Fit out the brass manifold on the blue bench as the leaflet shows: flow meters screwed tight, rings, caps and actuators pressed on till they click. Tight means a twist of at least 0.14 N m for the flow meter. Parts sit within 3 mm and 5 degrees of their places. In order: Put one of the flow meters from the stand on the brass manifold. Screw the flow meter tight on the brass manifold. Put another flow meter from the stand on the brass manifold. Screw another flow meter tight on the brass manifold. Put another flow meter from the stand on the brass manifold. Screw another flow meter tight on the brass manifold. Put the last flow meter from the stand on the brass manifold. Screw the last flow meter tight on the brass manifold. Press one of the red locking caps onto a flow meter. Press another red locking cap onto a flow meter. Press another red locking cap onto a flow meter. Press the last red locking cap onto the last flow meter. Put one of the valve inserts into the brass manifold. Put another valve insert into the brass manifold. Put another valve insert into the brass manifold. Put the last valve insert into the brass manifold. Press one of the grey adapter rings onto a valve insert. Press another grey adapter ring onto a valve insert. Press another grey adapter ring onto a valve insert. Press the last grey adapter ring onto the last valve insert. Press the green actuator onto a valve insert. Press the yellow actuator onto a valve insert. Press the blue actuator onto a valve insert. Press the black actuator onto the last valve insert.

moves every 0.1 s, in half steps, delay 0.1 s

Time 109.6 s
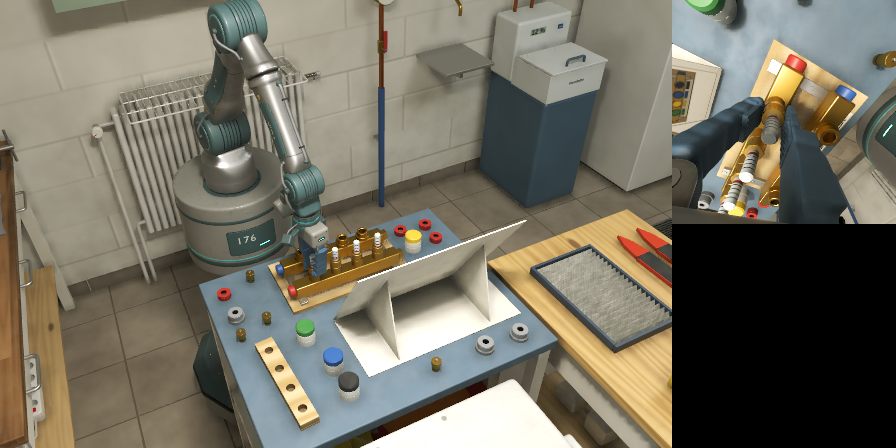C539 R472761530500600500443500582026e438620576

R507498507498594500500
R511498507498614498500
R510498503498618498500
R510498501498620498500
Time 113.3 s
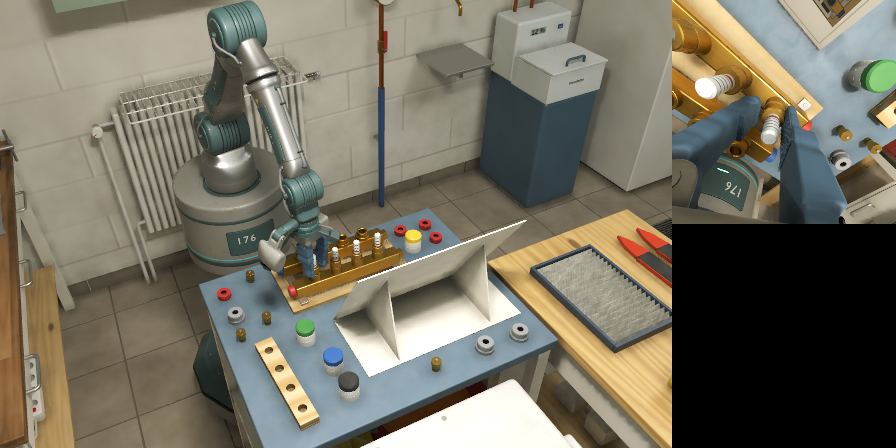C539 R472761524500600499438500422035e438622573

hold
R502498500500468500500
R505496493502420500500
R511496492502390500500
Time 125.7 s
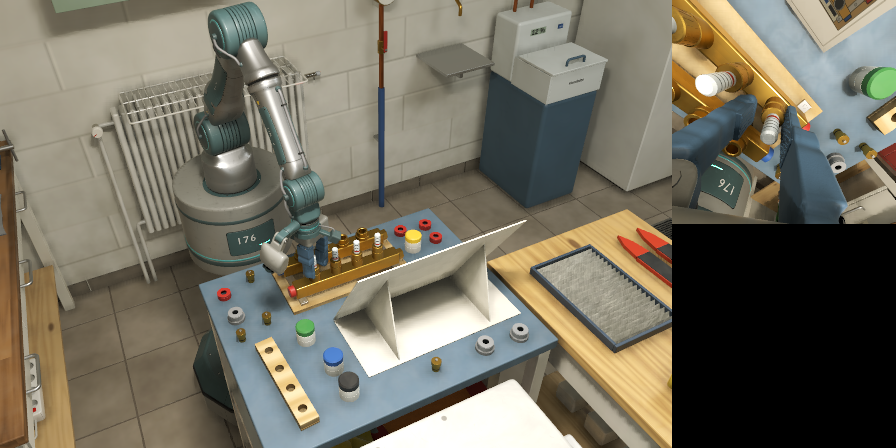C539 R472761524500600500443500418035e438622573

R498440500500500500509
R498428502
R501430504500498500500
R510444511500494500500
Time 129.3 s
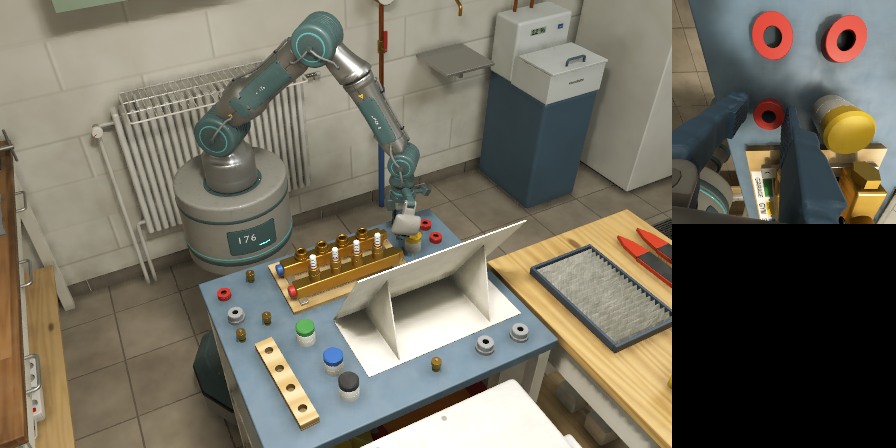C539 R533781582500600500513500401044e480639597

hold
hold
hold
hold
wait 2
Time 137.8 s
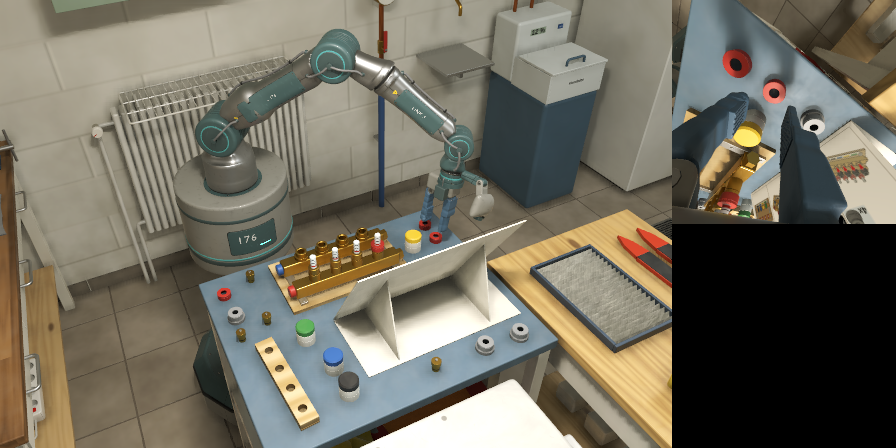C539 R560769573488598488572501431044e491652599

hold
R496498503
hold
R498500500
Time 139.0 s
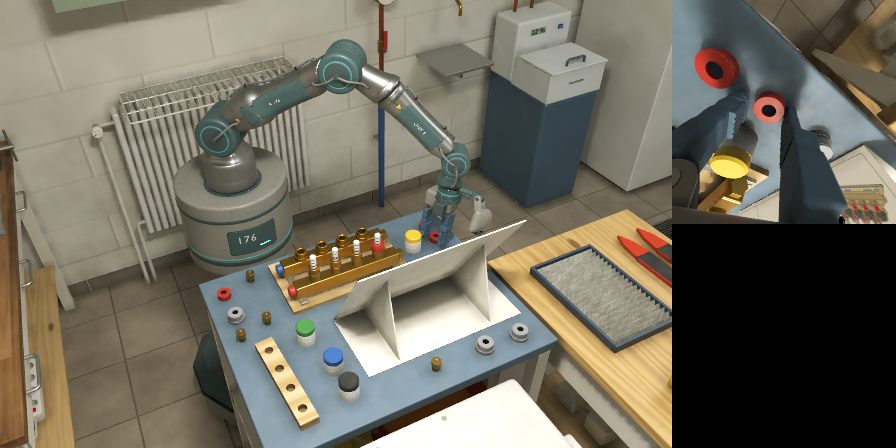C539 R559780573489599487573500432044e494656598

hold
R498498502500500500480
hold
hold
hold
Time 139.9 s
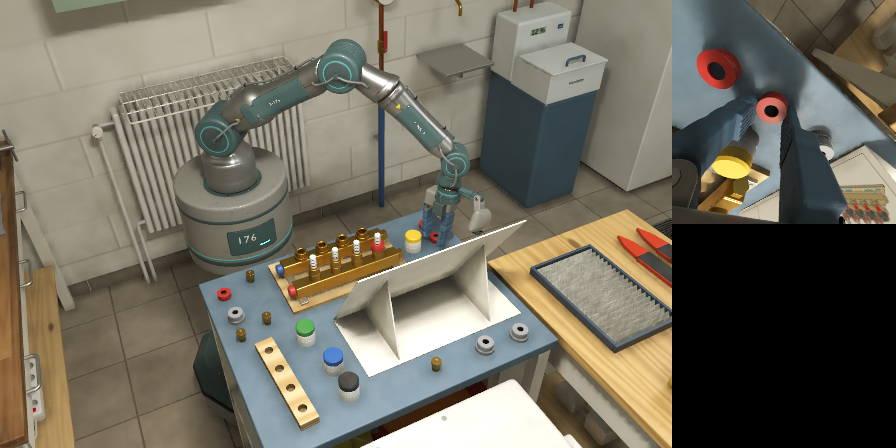C539 R558780573489599487573500432034e494656598

R496470499500502500500
R494442497500506500500
R484426488500514500500
R471428478498520502500
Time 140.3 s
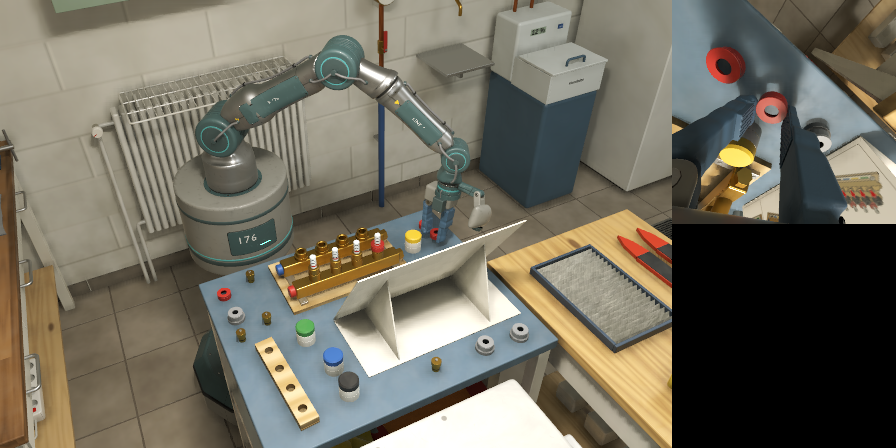C539 R558773572489599488571499430034e490651598

R453430464498522502500
R433432455500522502500
R418434447502516500500
R410438444500510500500
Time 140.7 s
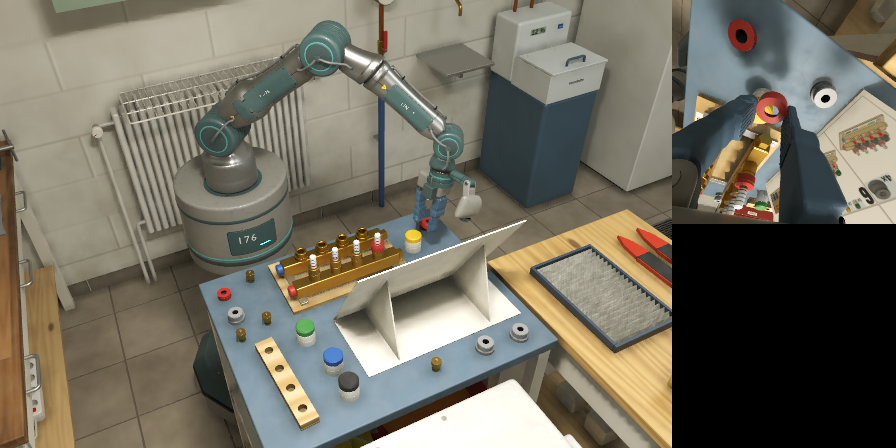C539 R547758564486599490559500419034e479639594

R406442444500510500500
R402446447500514500500
R398452447500522500500
R396458447500530502500
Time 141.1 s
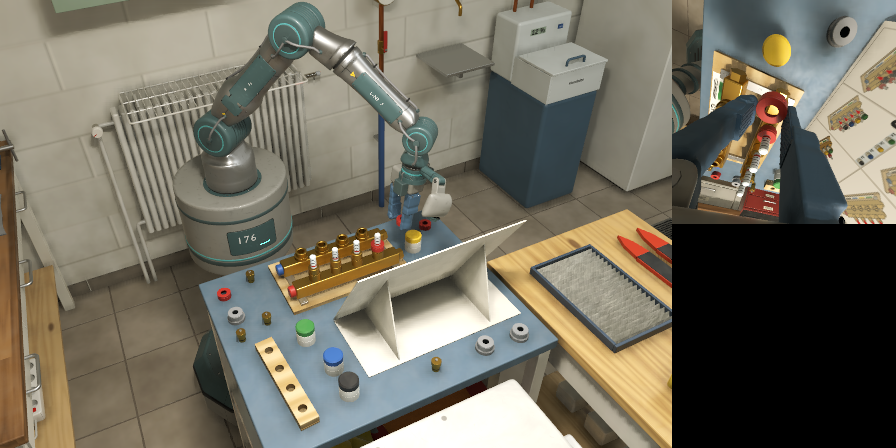C539 R526747551487599492551499414034e463627590

R400466447500530502500
R408478450500524502500
R423492456499516504500
R443504465499510504500
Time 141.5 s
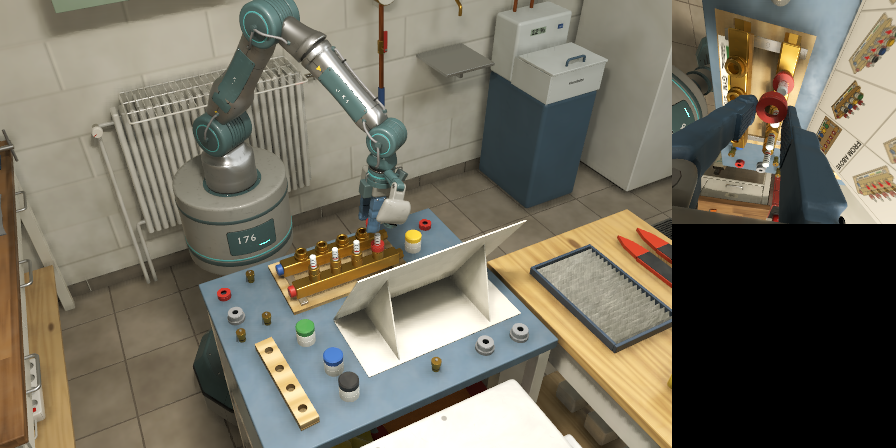C539 R506741540486599495533500406034e452622587

R465516477
R478522489
R489514495
hold
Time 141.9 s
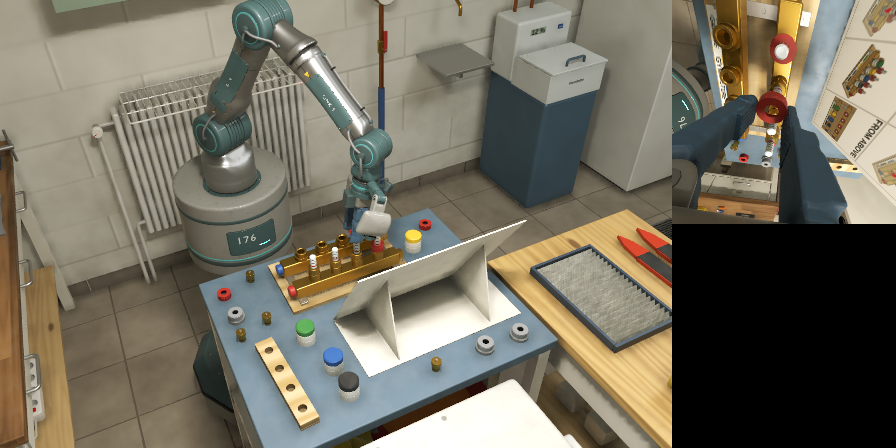C539 R500745535484599495530500405034e451622584

hold
R498512500498502502500
R498528500499502506500
R500532500499500504500
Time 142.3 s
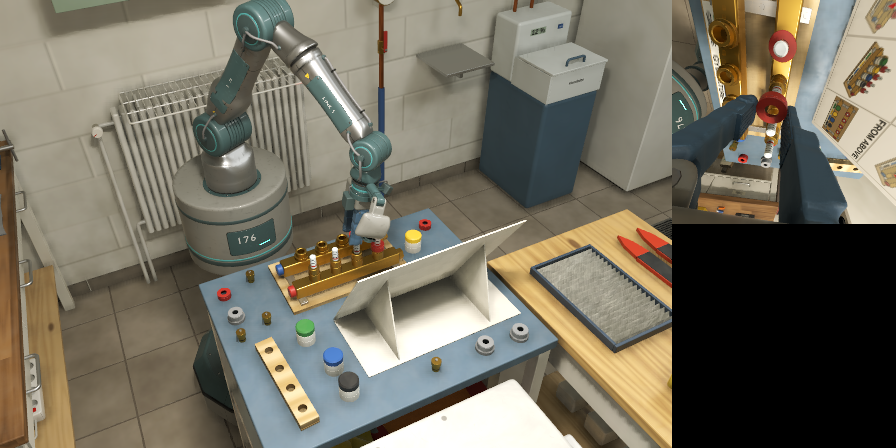C539 R500747535482598495529500404034e454624583

R498526500
R496530503
R496538503
R498544500
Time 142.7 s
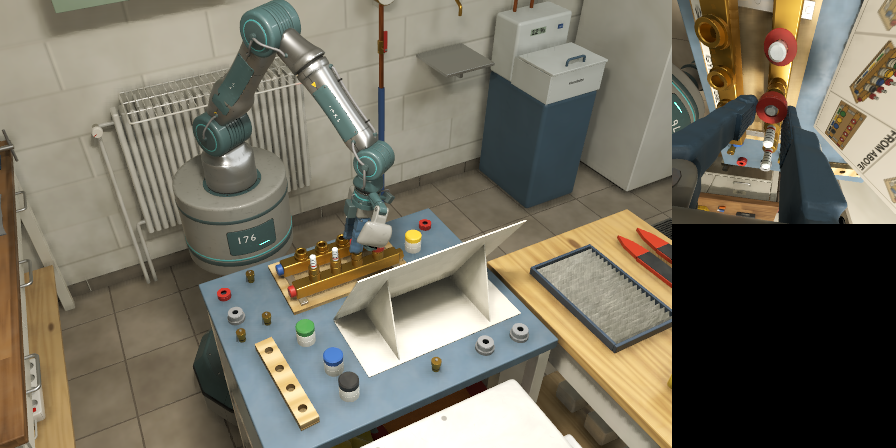C539 R500754535481598494530500404034e457627581

R498528502
R498520502
R498516502
R498514502
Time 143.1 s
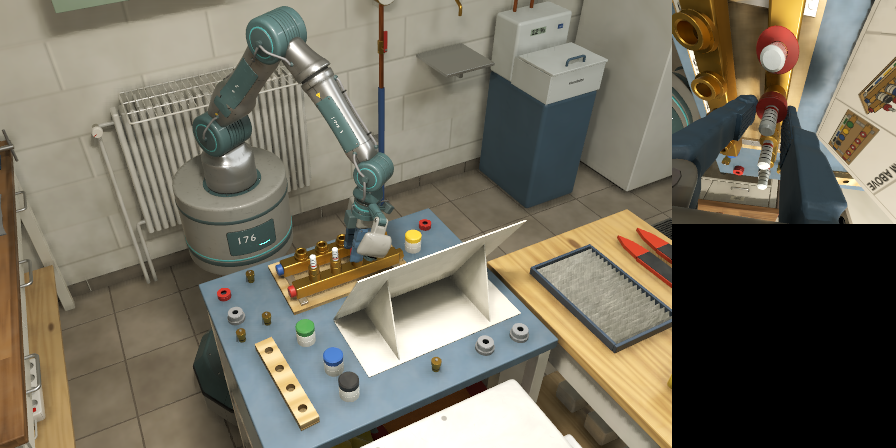C539 R500759535482598494530500405034e459629579

hold
R498502502
R498492502
R498490502
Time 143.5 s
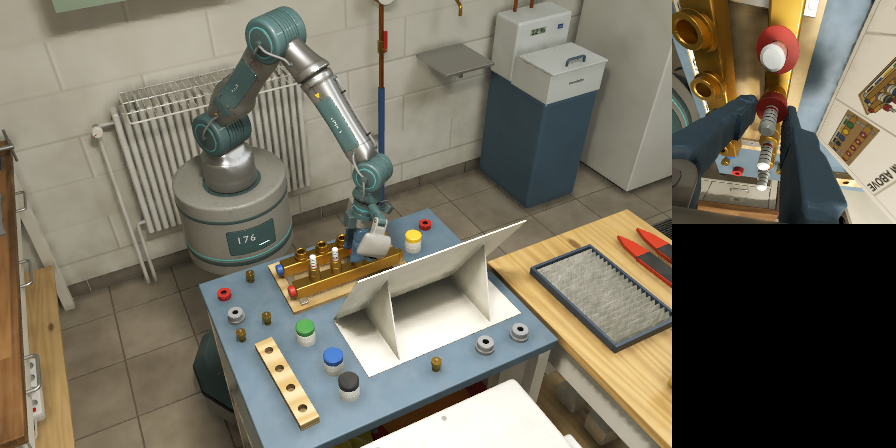C539 R500759535482598494530500405034e459629580

hold
hold
hold
R498502500
R498510500
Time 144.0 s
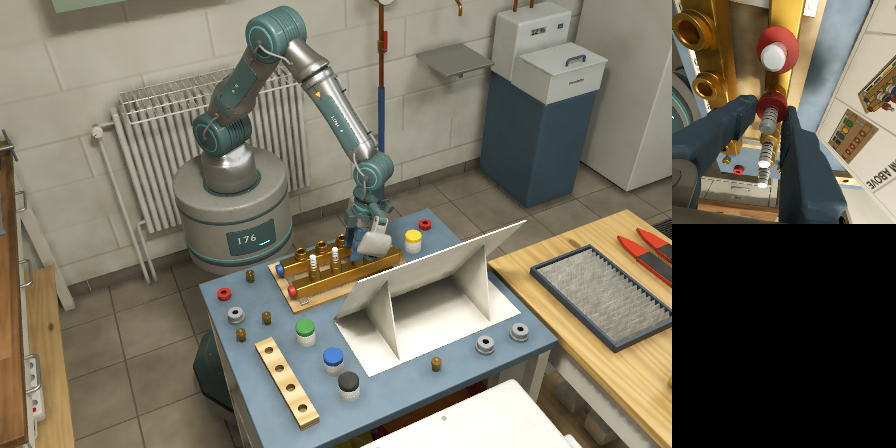C539 R500759535481598494530500404034e459628580

R496514501
R496518501
R498520502
hold
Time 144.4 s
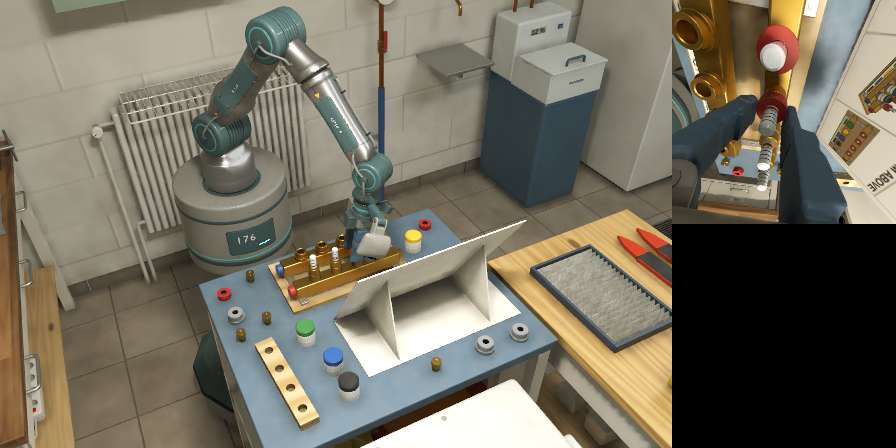C539 R500759535482598494530500405034e459629579

hold
R498504502
R498492502
R498490502
hold
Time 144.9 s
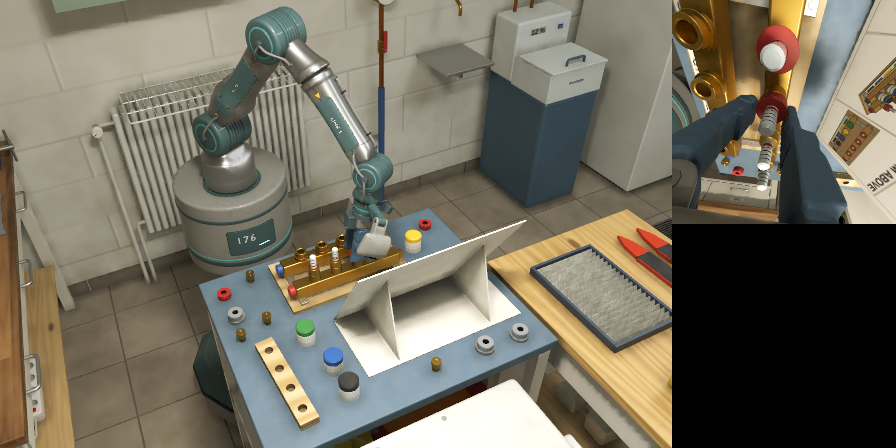C539 R500759535481598494530500405034e458629580

hold
R496496503
hold
R496496503500500500500
hold
R498498500
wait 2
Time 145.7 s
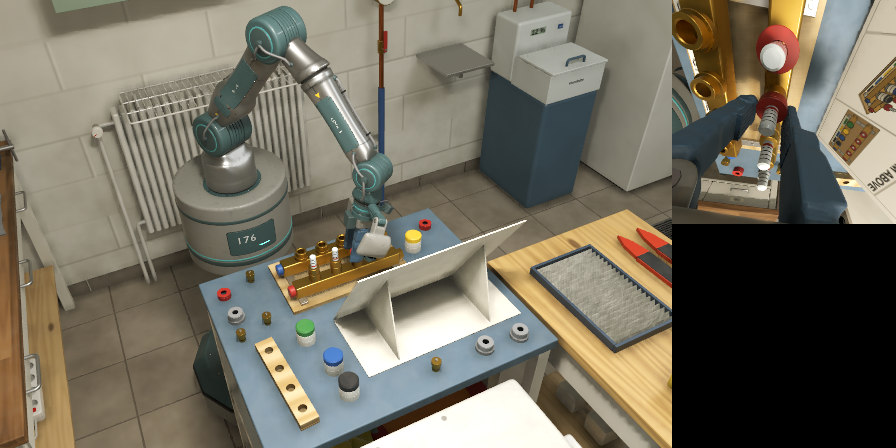C539 R500759535482598494530500405034e458628580

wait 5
R498498500500500500510
hold
hold
hold
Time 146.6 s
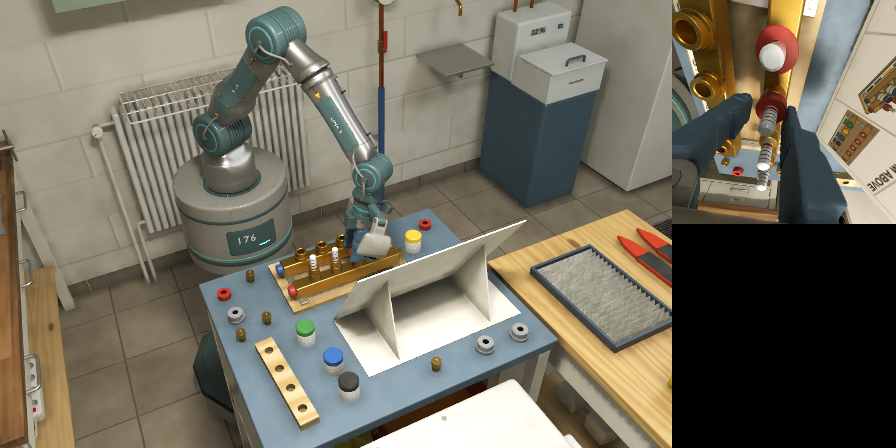C539 R500759535482598494530500405044e459629579

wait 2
R498492500
R500482498
R506462499
R512442502500498500500
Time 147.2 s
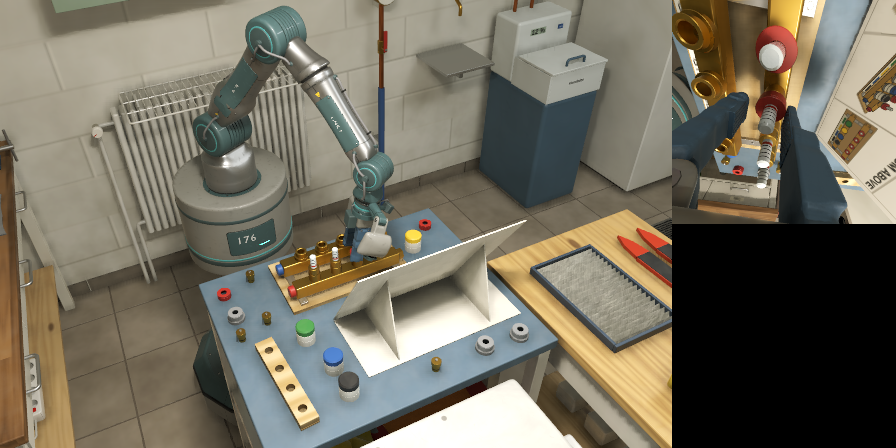C539 R500757535482598494530500405044e457627581

R529440506502494498500
R544450510503490494500
R559468518503484490500
R569482529504480487500
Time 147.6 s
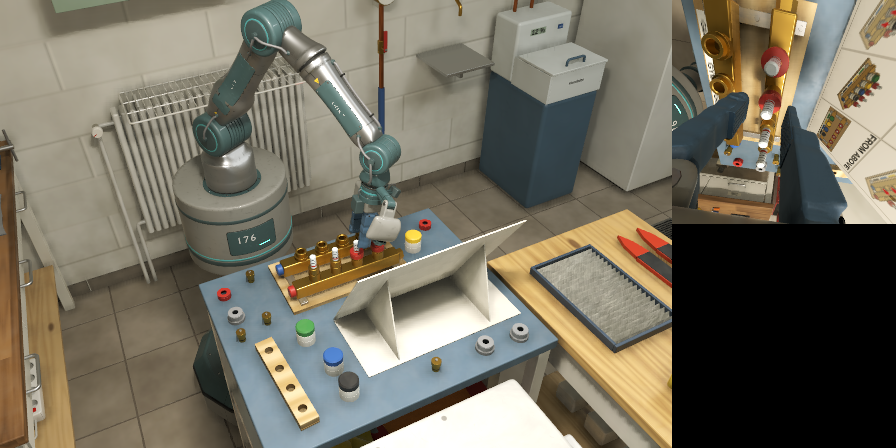C539 R508746536485599494535500406044e456625584

R575500548506480487500
R574518569506480487500
R574530587505482489500
R576536597505484491500
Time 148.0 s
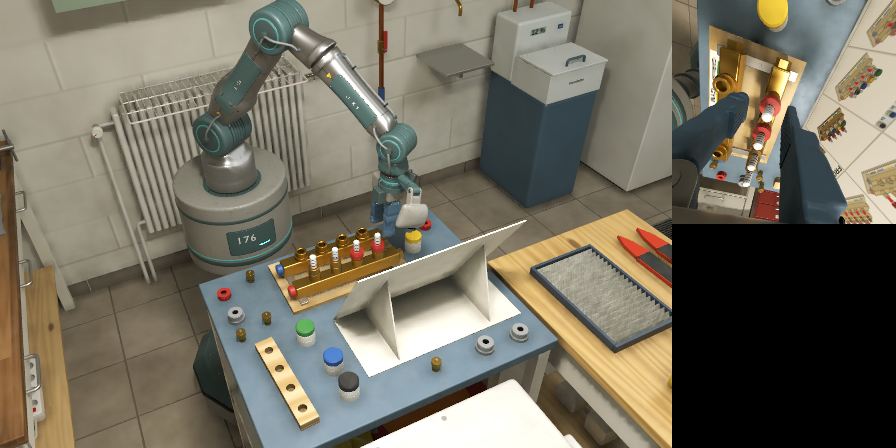C539 R524748548494600496549500413044e463627589

R580540598505488493500
R580540598503492495500
R576542599501492496500
R568546598501492496500
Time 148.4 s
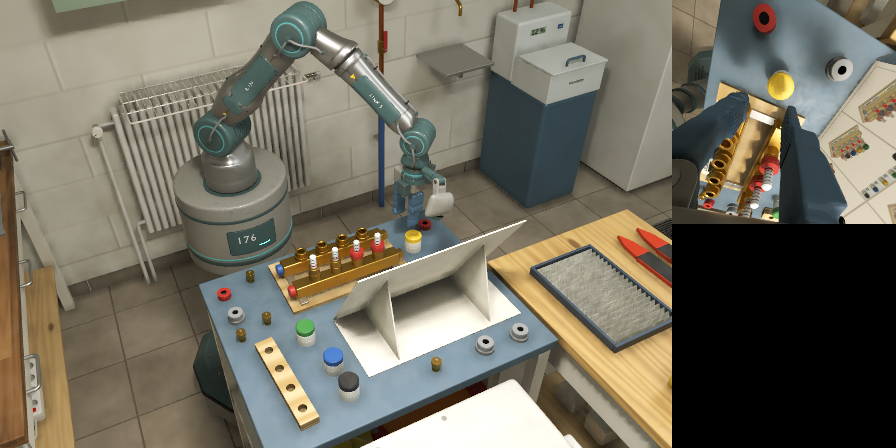C539 R542756569497600498556500417044e475634596

R554550588503494495500
R540550571503496495500
R522546545501496496500
R511536525
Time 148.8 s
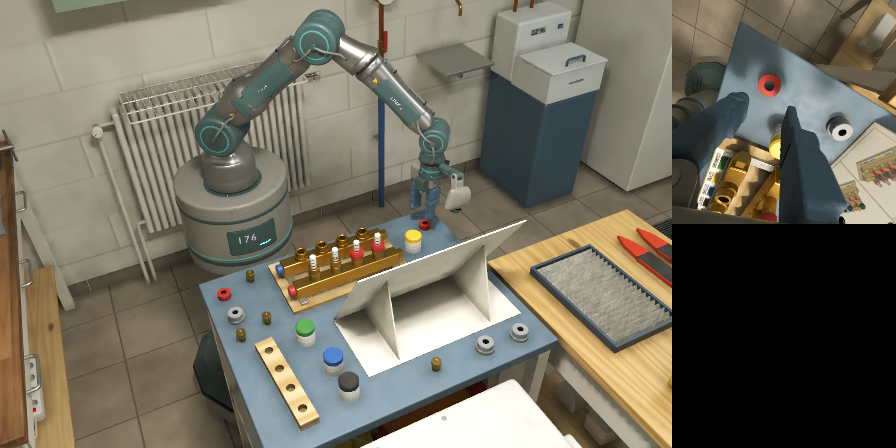C539 R553767586499600499560500420044e483641602

R501520510
hold
hold
hold
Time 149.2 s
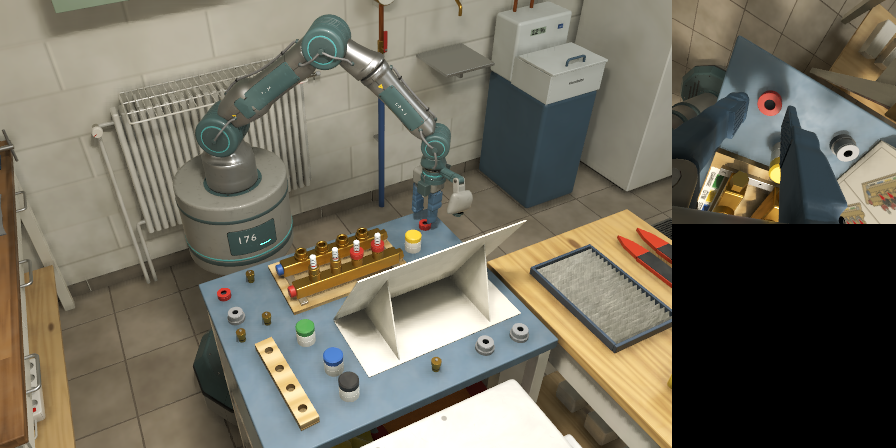C539 R554771588500600499560500420044e485643602

R498518500502500500500
R498538500
R498542500
R498532500
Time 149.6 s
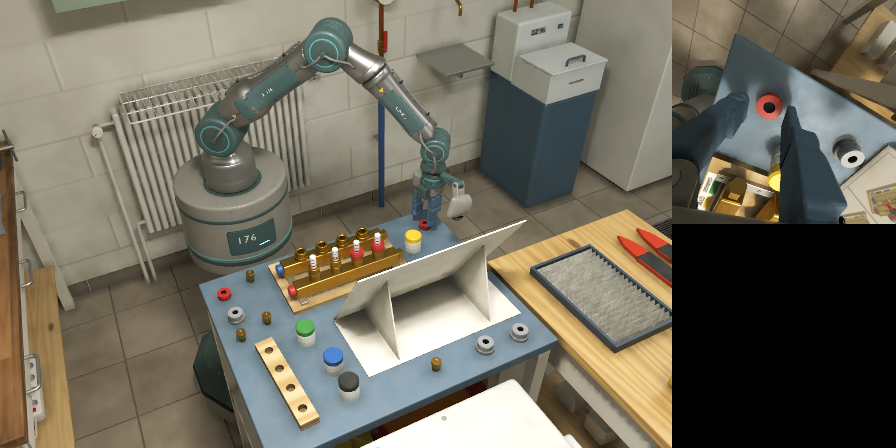C539 R554777588500600500561500420044e488647601

R494516503
R493504505
R495498505
hold
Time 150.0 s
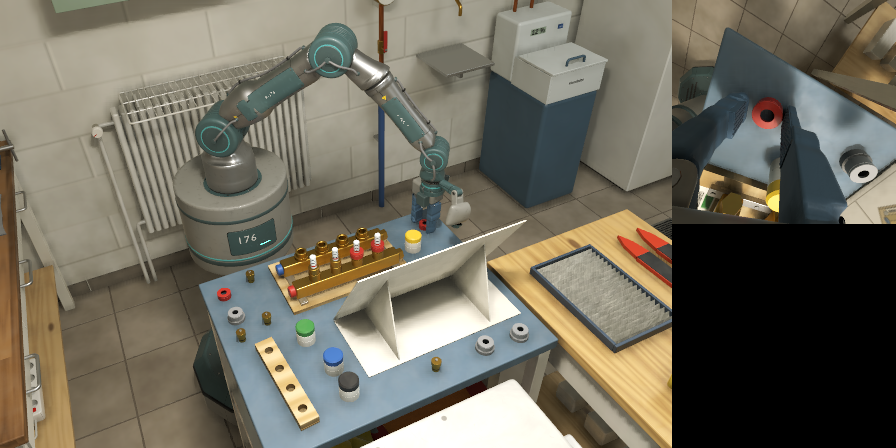C539 R553781589500600500560500420044e489648601

hold
R498496502500500500480
hold
hold
R498498500
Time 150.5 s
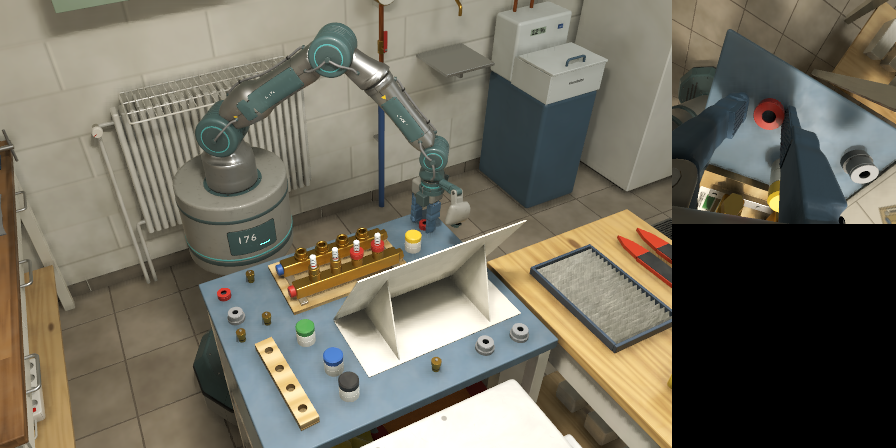C539 R553781589500600500560500420035e489647602

hold
hold
hold
hold
R489472495500502498500
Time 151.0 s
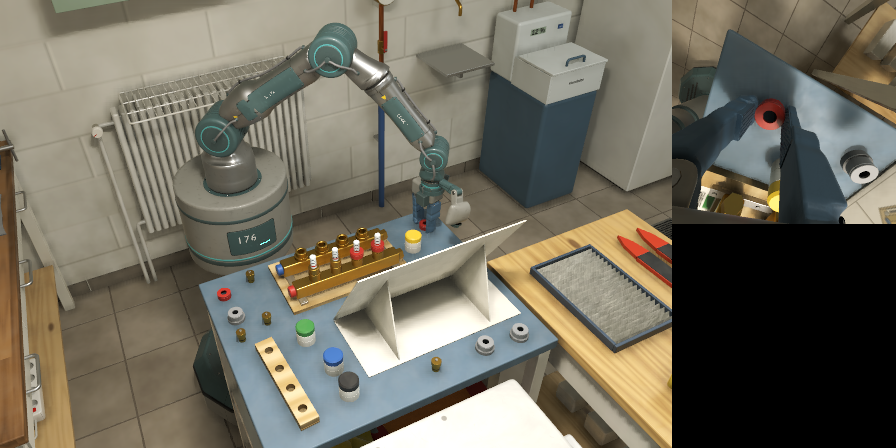C539 R553781589500600501560501420033e489648601

R480444487500508498500
R458424471500518498500
R438422456500526500500
R422422442500534500500
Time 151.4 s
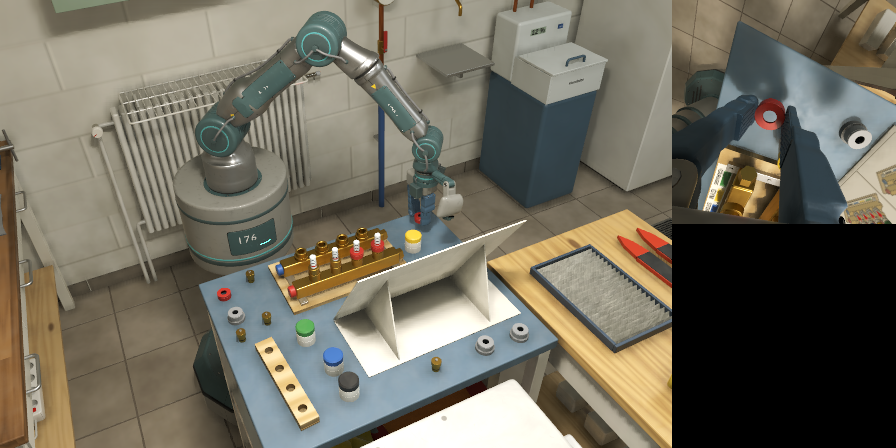C539 R545767583502600500550499414033e478636600

R412426433500540500500
R405432428500544502500
R403436424501546504500
R402444420501546504500
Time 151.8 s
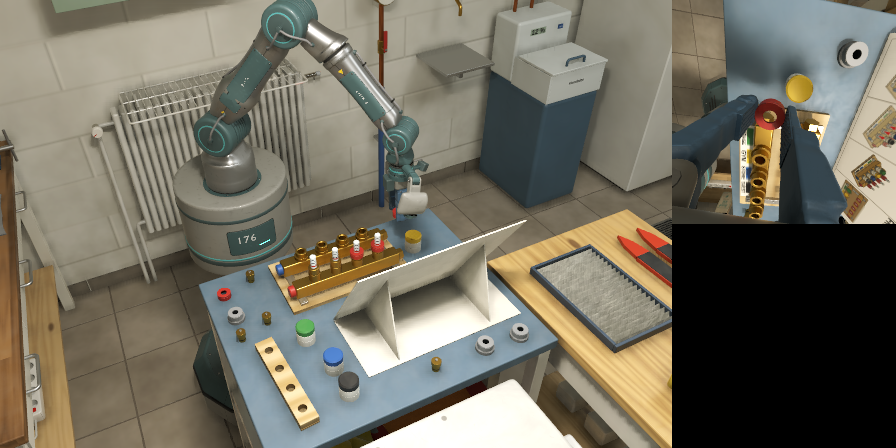C539 R526753567502600501520500402033e461624595

R400450419498540502500
R396458417498528502500
R396466417498514500500
R401474412498506500500
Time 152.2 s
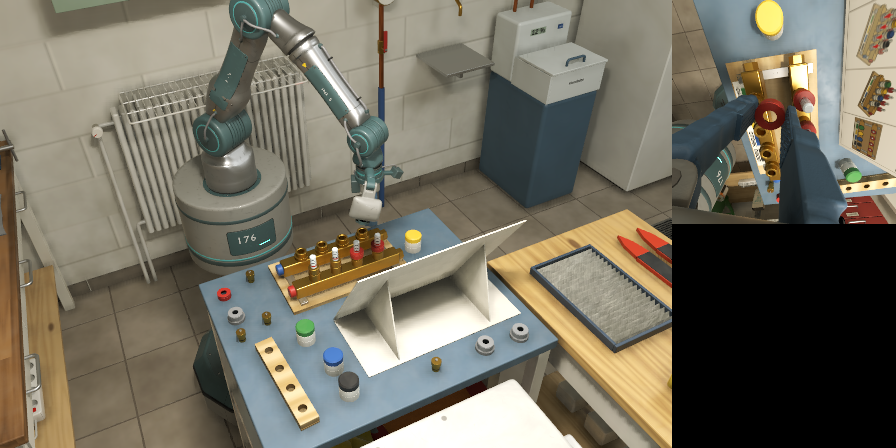C539 R505744549503600501499501400033e445617591

R409480411498504502500
R427490421499504504500
R443500435499504504500
R462514457499502504500
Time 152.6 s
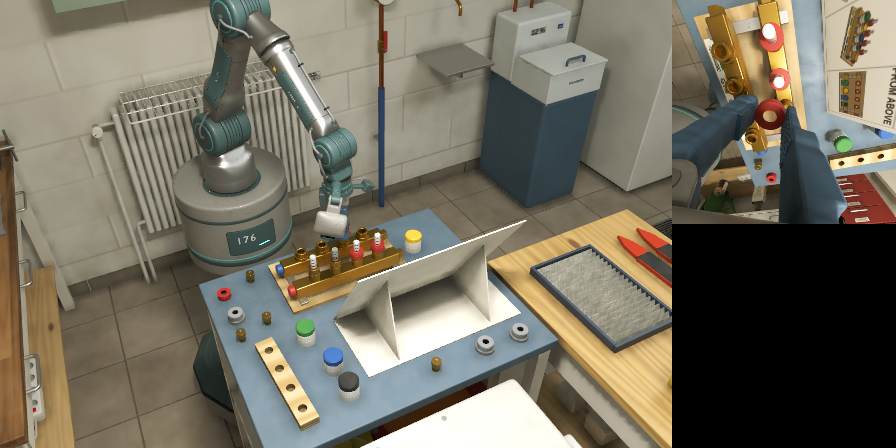C539 R490742533502600500496501400033e439617586

R478522475
R490516489
R496504499
hold
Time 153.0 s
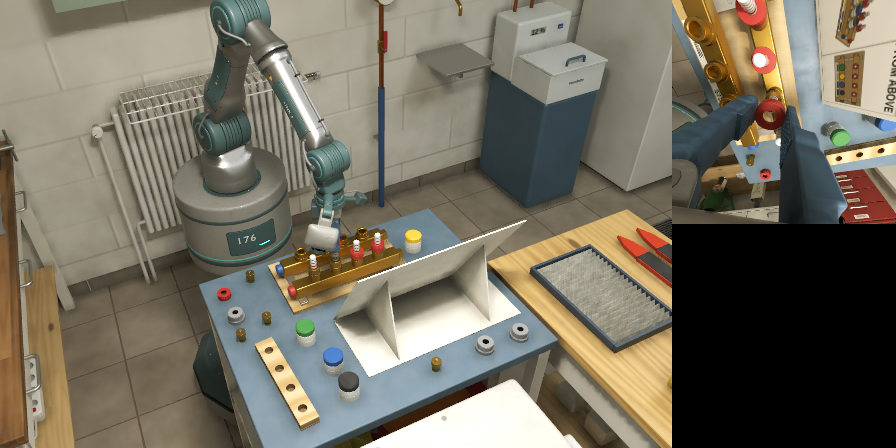C539 R487745529500600500495500400033e439618583

hold
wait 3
R500498500
hold
hold
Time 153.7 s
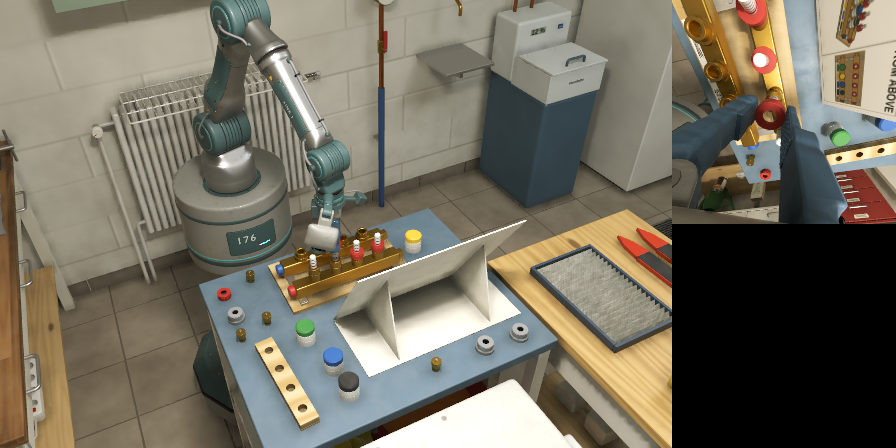C539 R487745529500600500496500400033e440618582

R498498502
hold
R498506502
R499522504
R499532504
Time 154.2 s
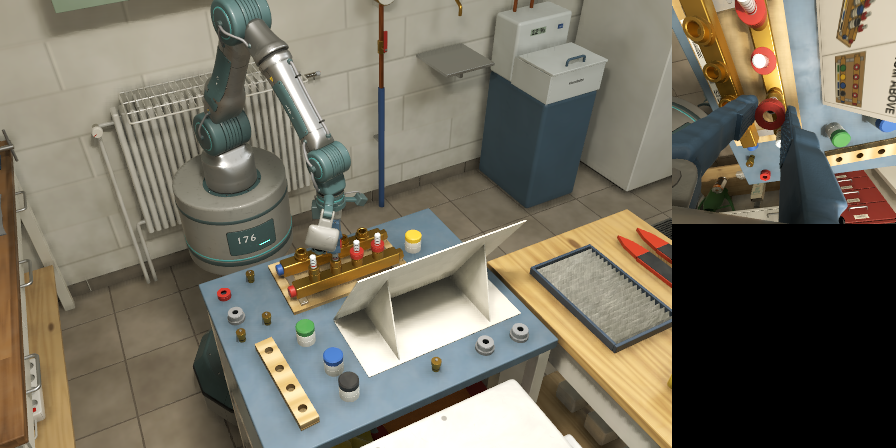C539 R487748529500600500496500400033e441619581

R498528502
R498526502
R496534503
R498540502
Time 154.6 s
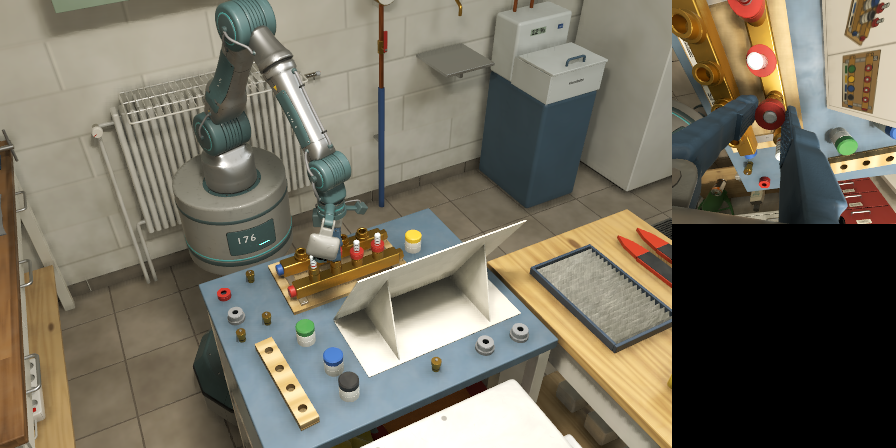C539 R487755529500600500496500400033e444622578

R498532502
R498522502
R498518502
R498518502
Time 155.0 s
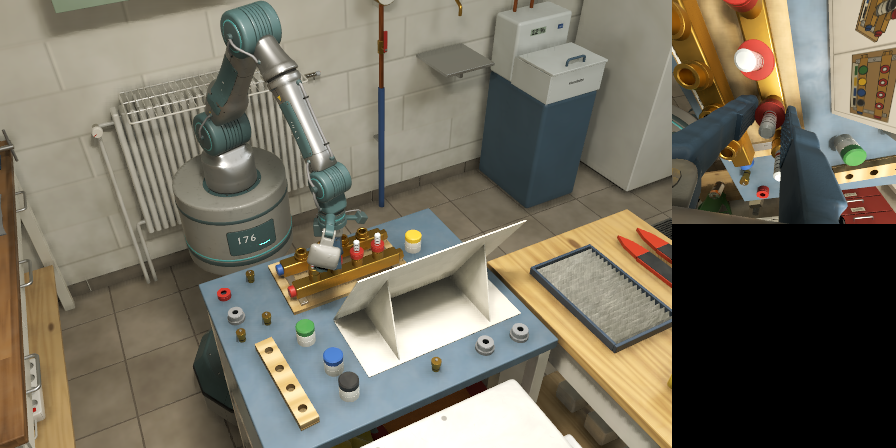C539 R487760529501600500496500400033e446624576

hold
R498510502
R498498502
R498492502
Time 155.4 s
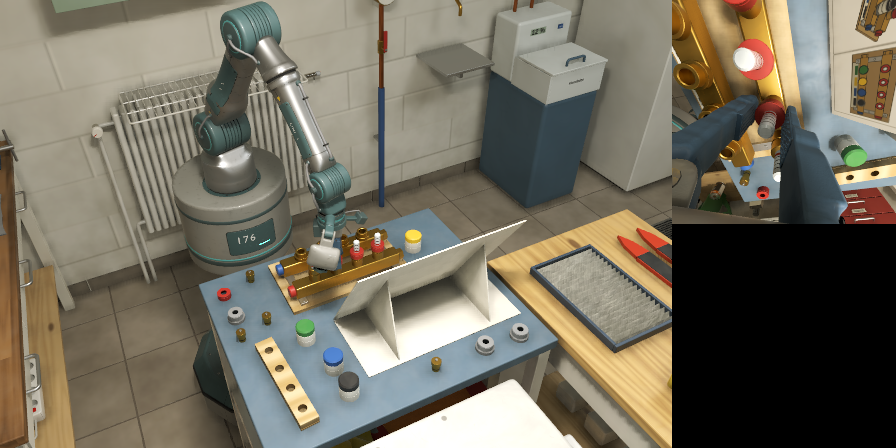C539 R487760529501600500495501400033e446624576

hold
hold
R498496502
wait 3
R498498502
hold
hold
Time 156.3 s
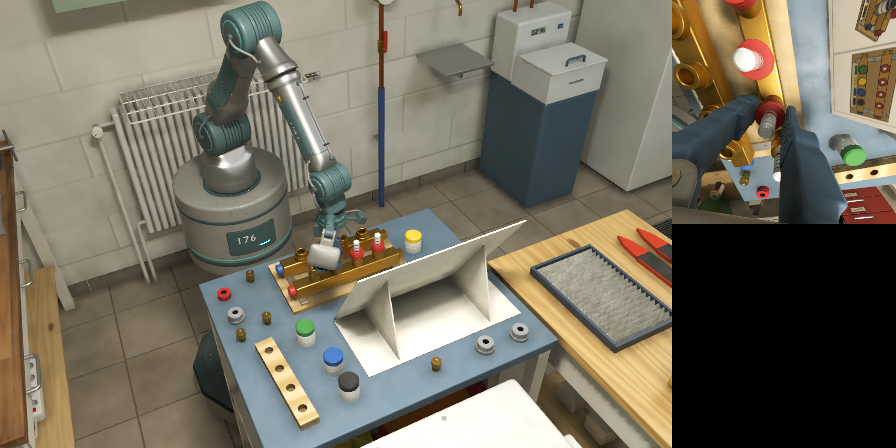C539 R487760529500600500495500400033e446623576

hold
R498498502500500500511
hold
hold
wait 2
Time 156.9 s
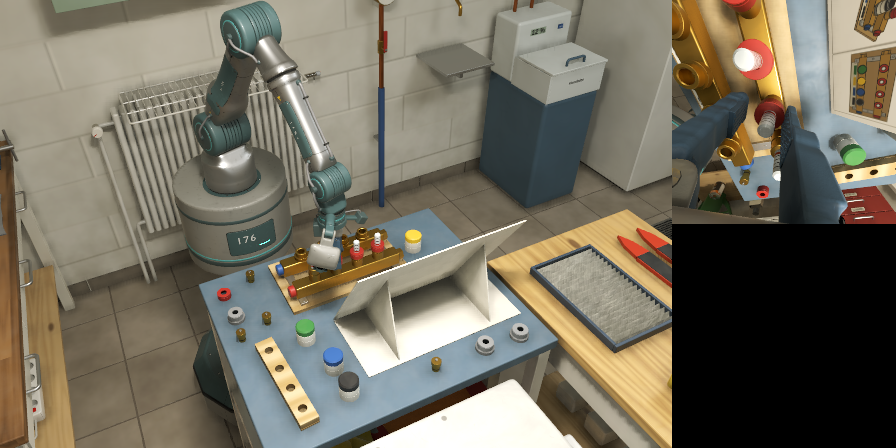C539 R487760529500600500495500400044e445623576

hold
R498494500
R498486498
R498464498
R494442499500502500500
R481436494500506502500
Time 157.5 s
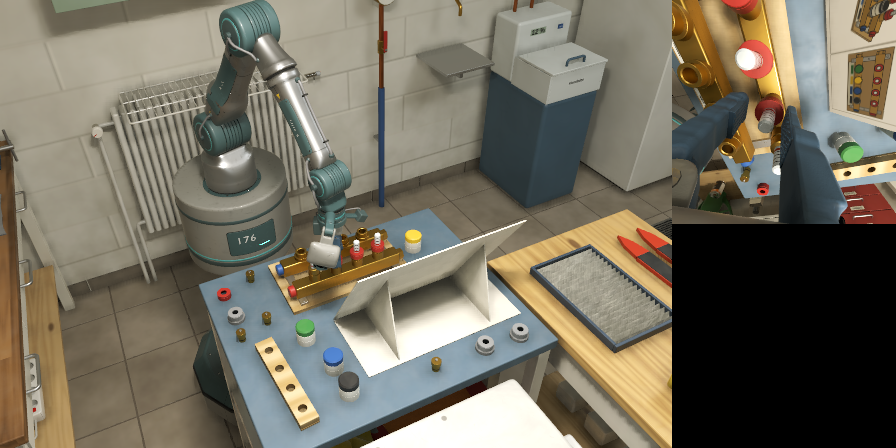C539 R487755529500600500495500400044e442621579

R464444489501508504500
R443460481501510506500
R423474480501510508500
R401496483501508510500
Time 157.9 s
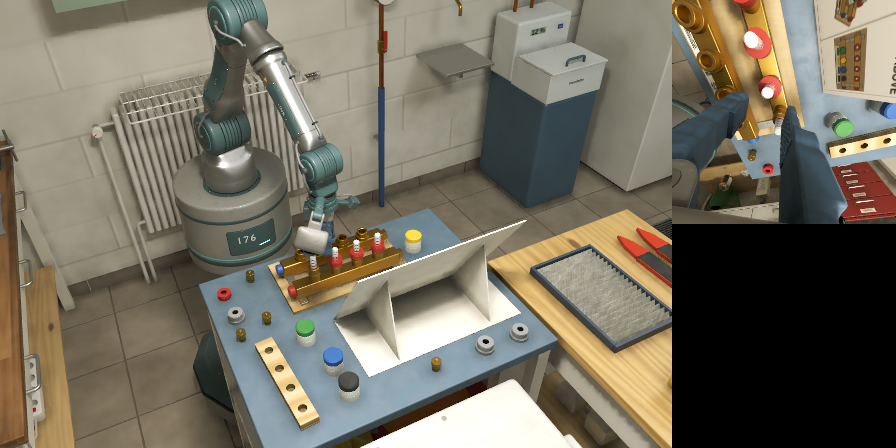C539 R478744526497600501489500401044e435617582

R385514485501506510500
R377530488501502510500
R376540491501500510500
R376548495501500510500
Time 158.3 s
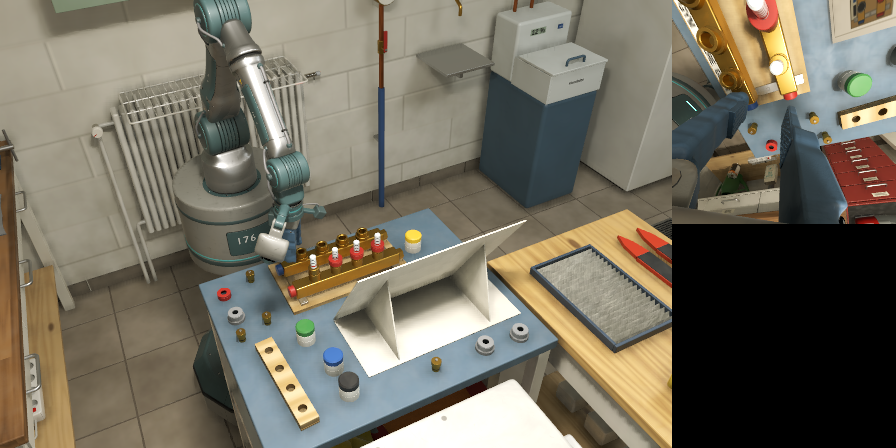C539 R454749522491600502486501401044e428617578

R379552498499502510500
R381554500499504510500
R385552501499506508500
R400548504501508506500
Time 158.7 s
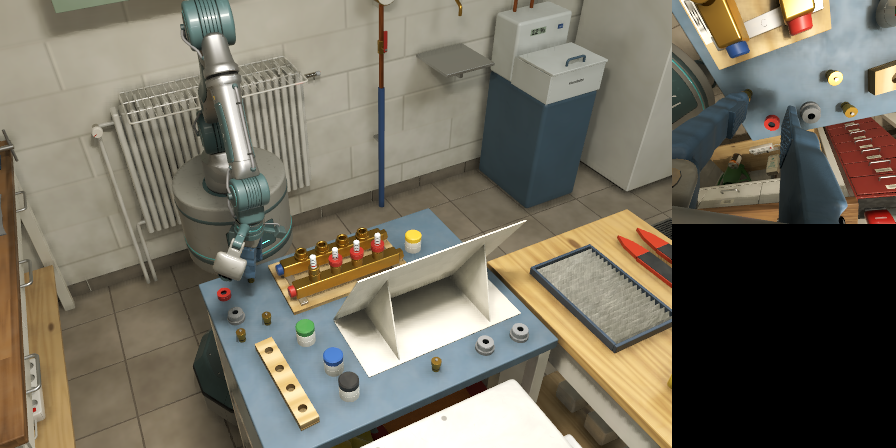C539 R428760521485599503483501401044e421619570

R420544507501508504500
R450540507498506502500
R475534505
R490520503
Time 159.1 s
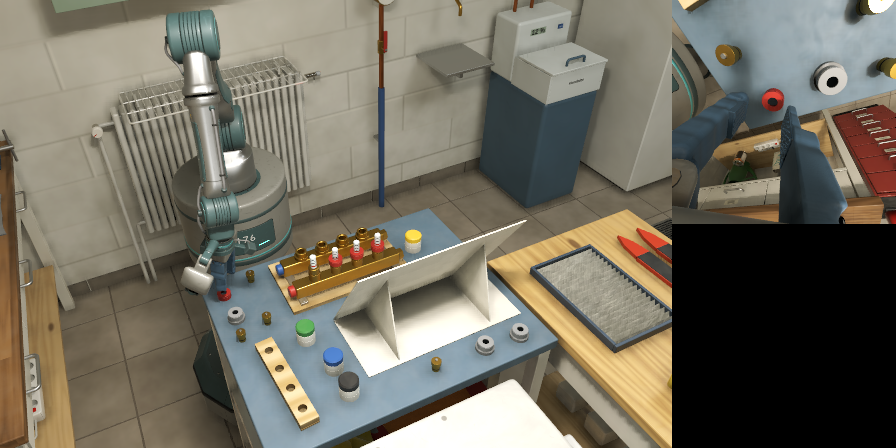C539 R413770521484599504478501402044e416623563

R498506502
hold
hold
R500498502
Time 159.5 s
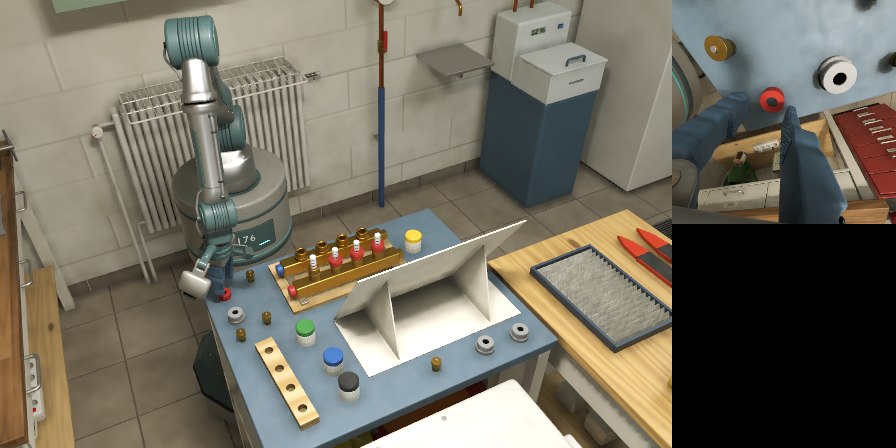C539 R412772521484599504478500402044e416624562

hold
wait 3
R494516503
R490536501
R490542501
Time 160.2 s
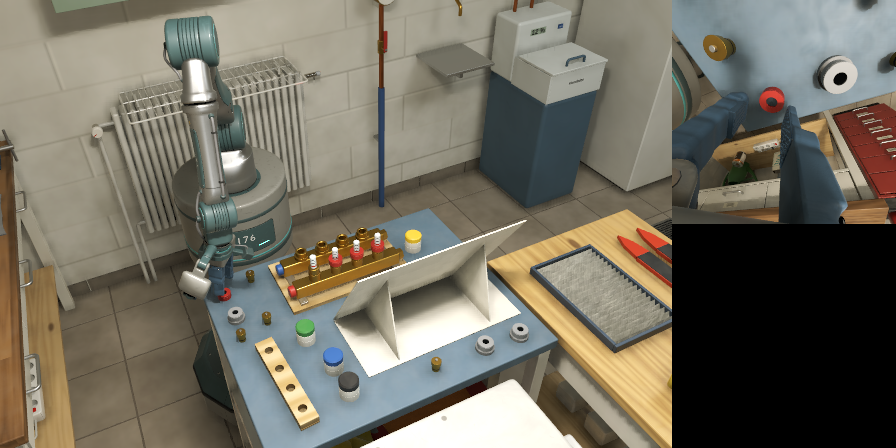C539 R411774521484599504478500402044e416626559

R492534503
R497516508
R501502508
R501498508
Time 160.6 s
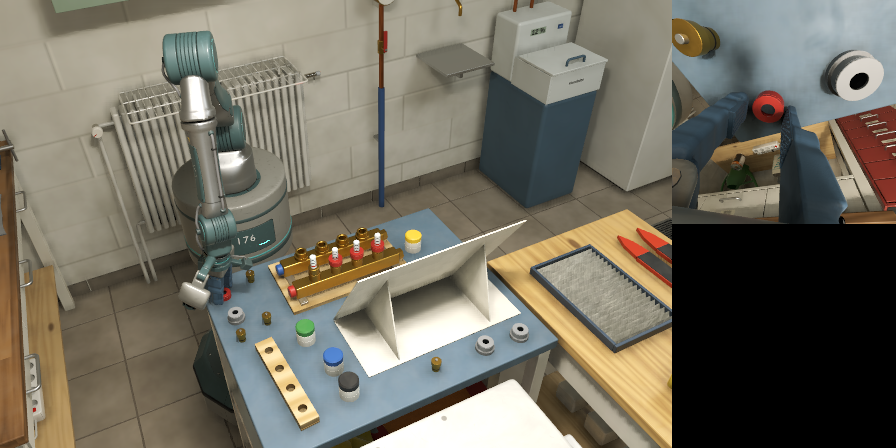C539 R410780522484599504478500402044e416629555

hold
hold
R500498502500500500480
hold
hold
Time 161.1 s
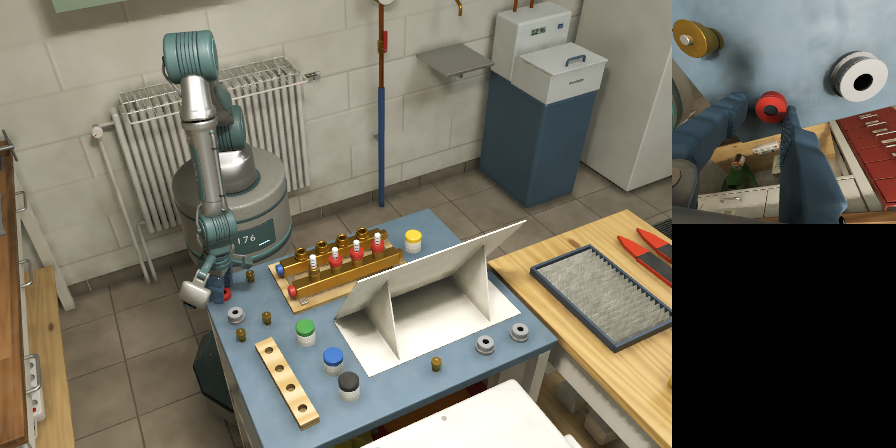C539 R410780522484599504478500402044e416629555

hold
hold
hold
hold
